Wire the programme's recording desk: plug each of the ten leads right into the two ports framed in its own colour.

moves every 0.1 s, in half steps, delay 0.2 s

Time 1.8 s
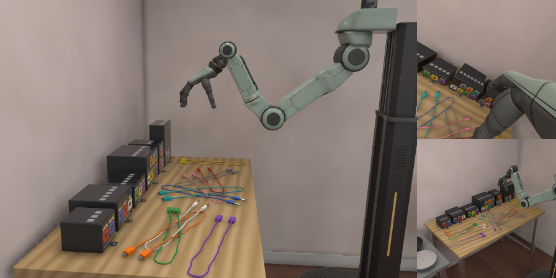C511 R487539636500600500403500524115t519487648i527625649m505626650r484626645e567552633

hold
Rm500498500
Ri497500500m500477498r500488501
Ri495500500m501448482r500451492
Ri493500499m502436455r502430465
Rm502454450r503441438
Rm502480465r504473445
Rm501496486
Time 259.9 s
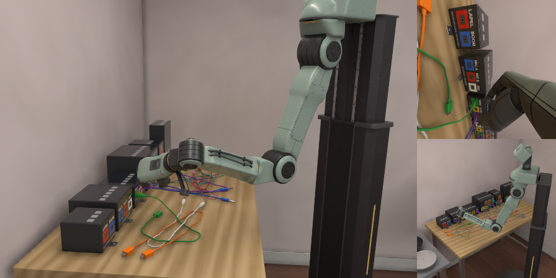C511 R454597538497562579400495500016t520532649i520580650m508553589r487549579e557580538

R514500460499492499500 B502500482
R513500462500494500500 B502500482
R514500463500494500500 B502500482
R513500462500492500500 B502500482
R513500462500492500500 B502500483
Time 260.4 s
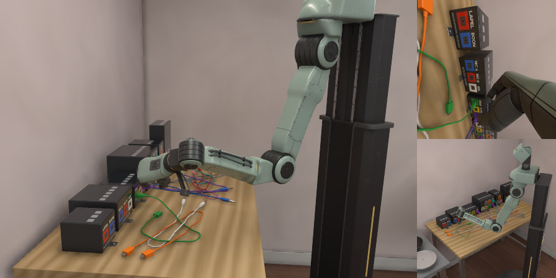C511 R454597537497562579400496500016t520532649i520580650m508553589r487549579e557580539

R513500465500494500500 B502500484
R513500467500494500500 B502500484
R513500467500494500500 B502500484
R513500467499494499500 B502500485
R511500469499494499500 B502500486
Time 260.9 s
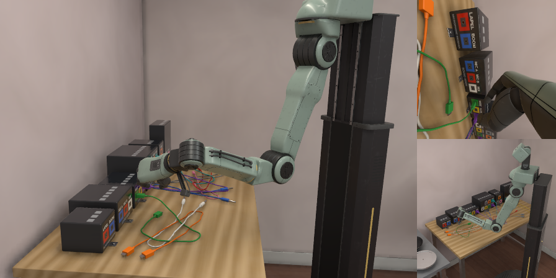C511 R454597536496561579400495499016t520532649i520580650m508553589r487549579e556581540

R510500470500494500500 B502500486
R510500470500494500500 B502500486
R510500470500494500500 B501500487
R510500473500494500500 B501500488
R510500473500494500500 B502500488
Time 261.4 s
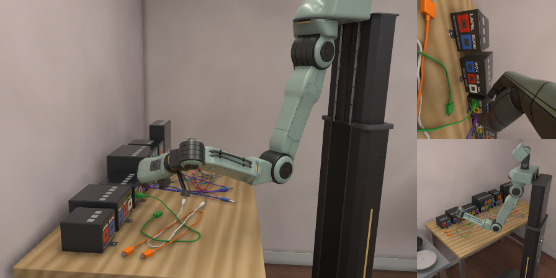C511 R454597536496562579400496499016t520532649i520580650m508553589r487549579e555581540

R508500475500496500500 B502500488
R507500476500496500500 B501500489
R507498476500496500500 B501500490
R508498477500496500500 B501500491
R507500479500496500500 B501500491
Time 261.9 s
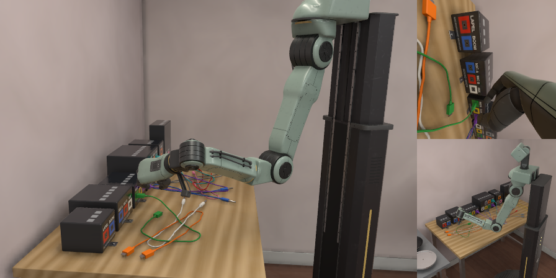C511 R454597535496562579400496498016t520532649i520580650m508553589r487549579e555581541

R507502482499496499500 B501500492
R506500483499496499500 B501500492
R506500483 B501500493
R507500484500498500500 B501500493
R507500484500496500500 B501500494
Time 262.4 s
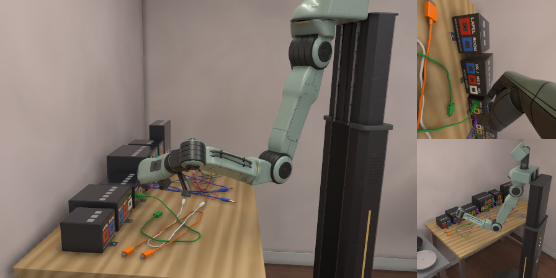C511 R454597534496562578400496498016t520532649i520580650m508553589r487549579e555581541

R504500487 B501500494
R503500489500498500500 B501500495
R503500489500498500500 B500500496
R504500487500498500500 B500500497
R504498490500498500500 B500500497
